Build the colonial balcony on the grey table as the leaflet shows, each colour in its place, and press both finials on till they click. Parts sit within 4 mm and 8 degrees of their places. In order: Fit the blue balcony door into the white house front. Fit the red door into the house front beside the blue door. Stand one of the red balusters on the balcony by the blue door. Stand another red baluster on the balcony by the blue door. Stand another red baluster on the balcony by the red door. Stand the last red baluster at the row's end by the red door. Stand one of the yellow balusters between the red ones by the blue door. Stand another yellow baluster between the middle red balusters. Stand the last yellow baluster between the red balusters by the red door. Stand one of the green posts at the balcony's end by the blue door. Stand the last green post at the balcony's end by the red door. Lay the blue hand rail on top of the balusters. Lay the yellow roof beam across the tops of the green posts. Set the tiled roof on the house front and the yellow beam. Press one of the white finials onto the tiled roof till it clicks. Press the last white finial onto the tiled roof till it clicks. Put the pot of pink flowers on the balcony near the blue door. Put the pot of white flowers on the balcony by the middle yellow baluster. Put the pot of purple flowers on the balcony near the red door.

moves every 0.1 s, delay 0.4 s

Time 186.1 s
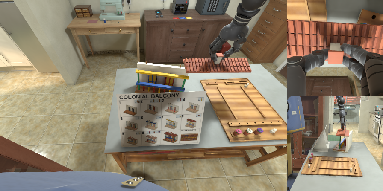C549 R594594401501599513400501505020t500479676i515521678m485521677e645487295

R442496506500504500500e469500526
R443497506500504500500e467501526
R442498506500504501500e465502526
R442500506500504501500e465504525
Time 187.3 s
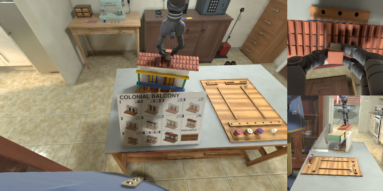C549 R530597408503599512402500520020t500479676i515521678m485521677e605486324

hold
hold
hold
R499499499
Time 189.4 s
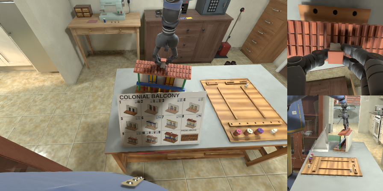C549 R528610409500599513402498520020t500479676i515521678m485521677e607495328

Rt500499500i500501500m500501500
Rt500499500i500502500m500502500
Rt500498500i500503500m500503500
Rt500497500i500503500m500503500
Rt500492500i500508500m500507500
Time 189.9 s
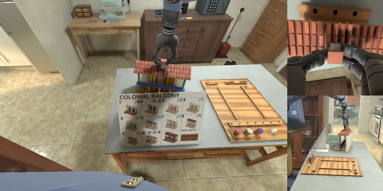C549 R528611409500599513402498520021t500478676i515521678m485521678e607495328

Rt500492500m500507500
hold
hold
hold
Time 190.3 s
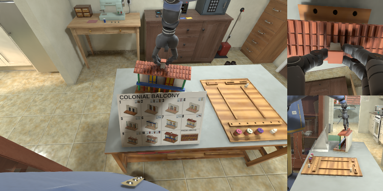C549 R528610409500599513402498520031t500473676i515526678m485526678e607495328

R499494499
R499487499e498492497
R499481499
R498479499
R498484499
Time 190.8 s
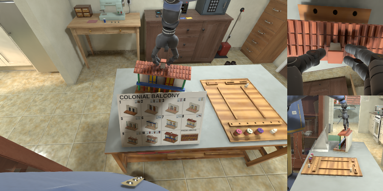C549 R528610409500599513402498520041t500467676i515531678m485531678e607495328

R499492499
hold
hold
hold
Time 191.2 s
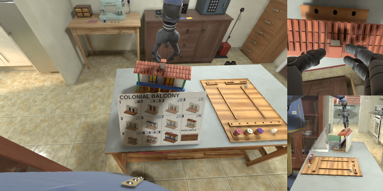C549 R528603409500599514402497520041t500467676i515531678m485531678e606490326

hold
hold
hold
R499500499
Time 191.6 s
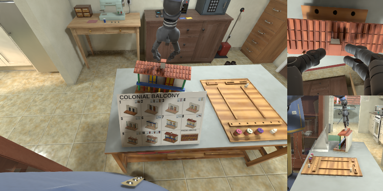C549 R528602409500599513402498520041t500467676i515531678m485531678e606490326

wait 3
R509496494t500504500i500495500m500495500
R521494488
R535494481500501501500t500504500i500495500e536498480
R544498476t500504500i500495500m500495500e543499475
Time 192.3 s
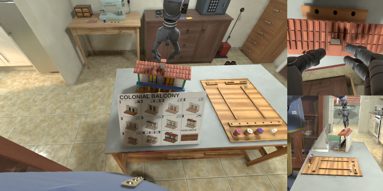C549 R528602409500599513402498520041t500467676i515531678m485531678e606490326

R549502473500501501500t500504500i500496500e547503472
R549506473500501501500t500504500i500497500e547507471
R548509474500502501500t500503499i500497499m500498499e546510470
R548511474500502501500t500501500i500499500m500499500e544511469
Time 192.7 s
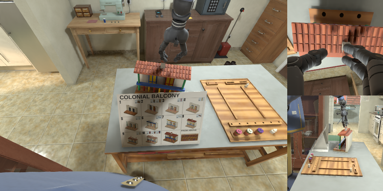C549 R542601402500599514402497521031t500472676i515525678m485526678e620489318

R548514473t500502499i500497499m500497499e543513468
R549515473500501501500t500506499i500495499m500495499e542514466
R548515473500502501500t500500501i500501501m500500501e541515464
R548515474500502501500t500500501i500500501m500500501e539516463
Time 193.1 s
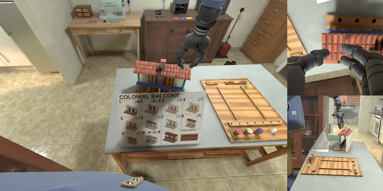C549 R563605391498599515403495523023t500476676i515522678m485523677e640491304

R548515474500502501500t500497501i500503501m500502501e537517462
R548515474500502501500e535517460
R548514473m500501500e533518459
R548514473500501501500m500501500e531520458
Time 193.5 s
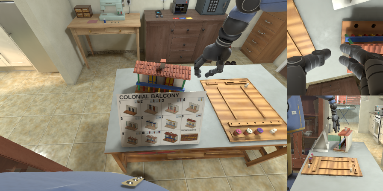C549 R584612380496599515404493525020t500478676i515521678m485521678e657497289

R548515473500502501500e529519456
R548515474501502501500e526519456
R548515474501502500500e524518455
R548514474500502500500
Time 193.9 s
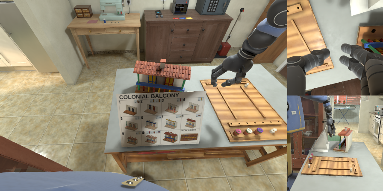C549 R605619369495599516404490527023t500477676i515522678m485522678e671504271

R548515473500502501500
R548515474e518521455
R548515473500502501500e515519456
R547514474e513519457
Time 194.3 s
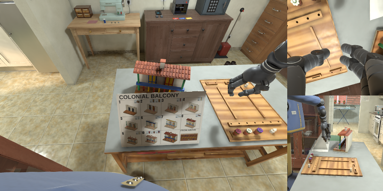C549 R626626358494598517405489530023t500477676i515522678m485522678e681512252

R547516474501502500500e511522459
R548517475501502500500
R548518475500502501500e509530462
R547520476
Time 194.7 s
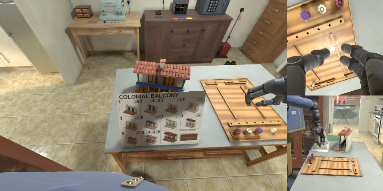C549 R646633347492598517406486532023t500477676i515522678m485522678e688520233

R544524478500501500500
R541528481501501500500
R532529487
R522527492500501499500
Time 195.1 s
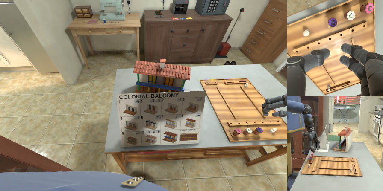C549 R667641337490598518407484534023t500477676i515522678m485522678e692531217

R510521497500501499500
R502515498e501514501
R499507499
hold
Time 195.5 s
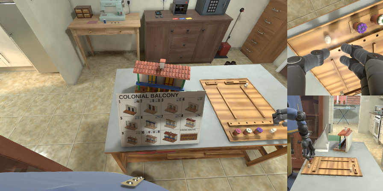C549 R681654331490598518408484535023t500477676i515522678m485522678e692538211

hold
hold
R499498500
hold
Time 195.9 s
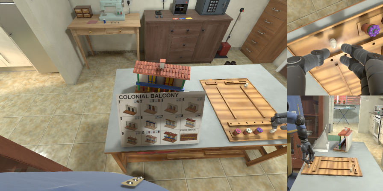C549 R682659331490598519408484535023t500477676i515522678m485522678e693541211

R499498500
R499497500
hold
R499498500
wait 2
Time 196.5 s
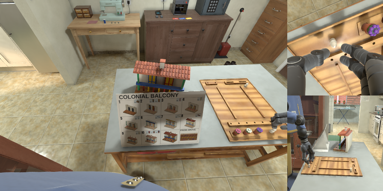C549 R682659331490598519408484535023t500477676i515522678m485522678e693541211

R498509500
R498518500
R499521499500500501500
R499516499
R498508499
hold
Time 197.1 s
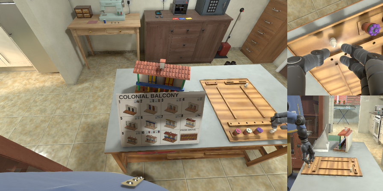C549 R682661331490598519408484535023t500477676i515522678m485522678e693542212

hold
hold
Rt500504500i500495500m500496500
Ri500494500m500495500
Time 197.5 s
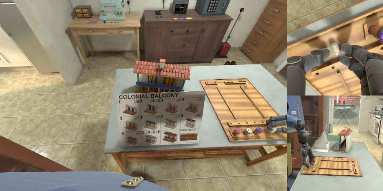C549 R682668331489598519408483535023t500477676i515522678m485522678e693544213

Rt500504500i500494500m500495500
Rt500504500i500494499m500495500
Rt500504500i500494499m500495500
Rt500504500i500494500m500495500
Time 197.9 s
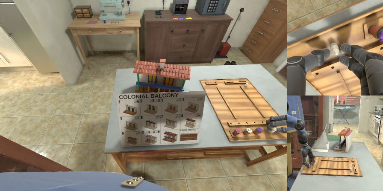C549 R682667331489598519408483535017t500479676i515519679m485519678e693544213

Rt500499500i500501500m500495500
Ri500501500m500495500
Rm500495500
Rt500505499i500495499m500498499
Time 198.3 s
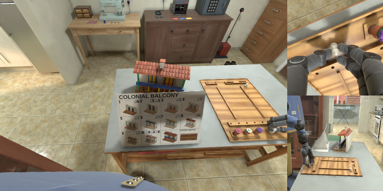C549 R682667331489598519408483535008t500483677i515514678m485514678e693544213

Rt500513495i500489496m500493496
Rt500520491i500483493m500488493
Rt500519491i500482492m500488494
R499498500i500480491
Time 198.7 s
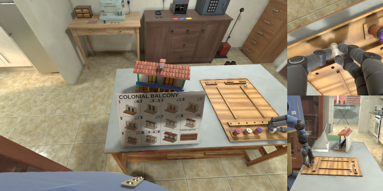C549 R682667331489598519408483535006t500482676i515514678m485508678e693544213

R499495500
R499486500
R497477500
R488474505e499490504
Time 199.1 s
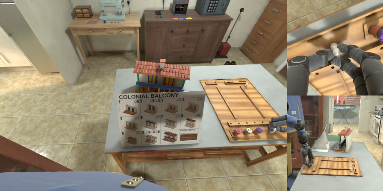C549 R682667331489598519408483535000t500488675i515513678m485500673e693544213

R477474513
R465474521
R457474525
R454475526e498488529
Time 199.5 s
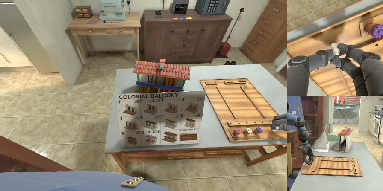C549 R680660332489598519408483535000t500488675i515513678m485500673e693541212

R454474526e496485533
R454474526e495485534
R453474526e494487534
R453474527e492488537
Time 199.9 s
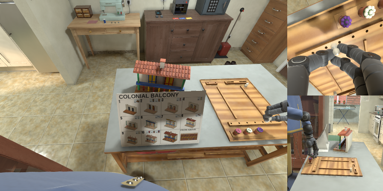C549 R665649342490598519408483535000t500488675i515513678m485500673e692536222

R454474527e491486536
R454474526e489485537
R453474526e487485539
R453474527t500516493i500479490e486486539
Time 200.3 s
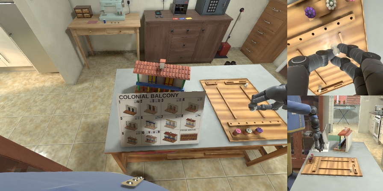C549 R645639353490598519408484535000t500488675i515513678m485500673e689530237

R454474527e484485539
R454474526e483485537
R454474526e481484537
R453475526e479485538
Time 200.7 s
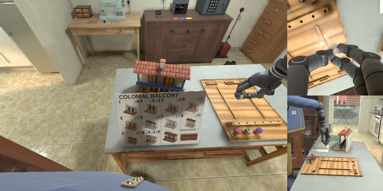C549 R626629364490598519408484535000t500488675i515513678m485500673e684522254

R453476526e477486538
R452477527e476488538
R453478527e473487538
R452479527e471487538
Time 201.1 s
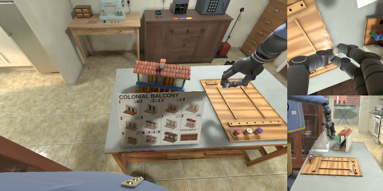C549 R607619376490598519408484535000t500488675i515513678m485500673e675514271

R451480528e470489537
R451481528e468491537
R451482528e466491536
R452483527e465492535
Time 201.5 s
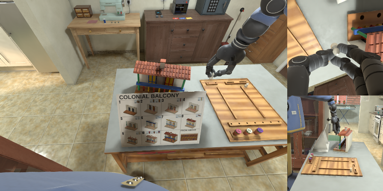C549 R588610387490598518408484536000t500488675i515513678m485500673e663508287

R451484527e463493534
R450486528e461494533
R449486528
R450486528
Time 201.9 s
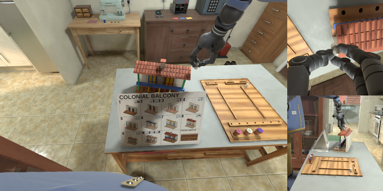C549 R568603399490598518408484535000t500488675i515513678m485500673e648503303

R450488528t500515493i500478490m500494497
R449491527e454497529
R449492526e452497527
R447495525e452501526
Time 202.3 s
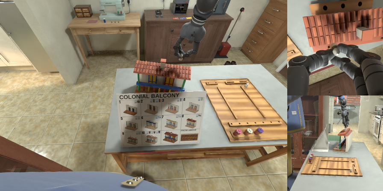C549 R547597411490598518408484535000t500488675i515513678m485500673e630499317

R447502523e452507526
R451514516e459512523
R456523510
R465527504
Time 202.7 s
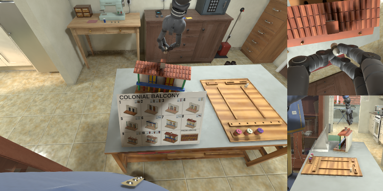C549 R526594423490598518408484535000t500488675i515513678m485500673e610498328

R474526501
R485522499
R495516499
R499508499
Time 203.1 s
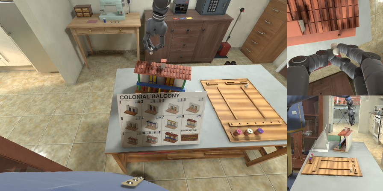C549 R508603428490598518408484535000t500488675i515513678m485500673e595503336

hold
hold
R499499499
hold
